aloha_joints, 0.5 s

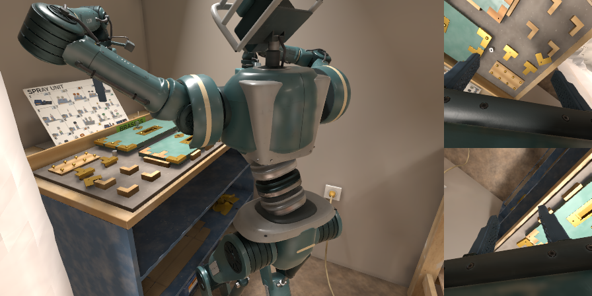R joints 106 41 -79 117 -69 103 -101, 359 -139 227, 0 0 -100, 0 100 0, 60. L joints 8 124 10 107 -50 88 -99, 354 383 304, 13 -7 -99, -86 48 -14, 110. Torso joints 373. Base. Camera -559 440 461, 83 -41 -39, -44 -90 -1
[0.146, 2.167, 0.174, 1.872, -0.880, 1.536, -1.733, 1.00, 1.857, 0.722, -1.387, 2.033, -1.201, 1.804, -1.770, 0.55, 0.373, 0.000, 0.000, 0.000]

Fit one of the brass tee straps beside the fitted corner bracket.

[0.522, 2.001, -0.245, 1.894, -0.947, 1.531, -1.238, 1.00, 1.858, 0.722, -1.386, 2.033, -1.201, 1.805, -1.770, 0.55, 0.372, 0.000, 0.000, 0.000]
